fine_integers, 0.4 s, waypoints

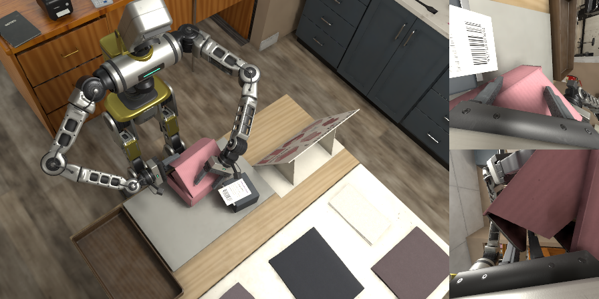R 369 -74 144, 6 100 4, 27 3 -96, 17. L 515 -41 110, 0 -69 -73, -40 -67 63, 84. Base. Camera 995 -516 1546, -33 38 -86, 64 76 9
36949,-7405,14405,-15243,-1635,-2590,1728,51503,-4082,11004,23421,-4903,1899,8417,0,0,0

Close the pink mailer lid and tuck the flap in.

37300,-7368,13713,-15716,646,-401,2683,51340,-4054,10883,23469,-5077,1921,8392,1,-4,-1
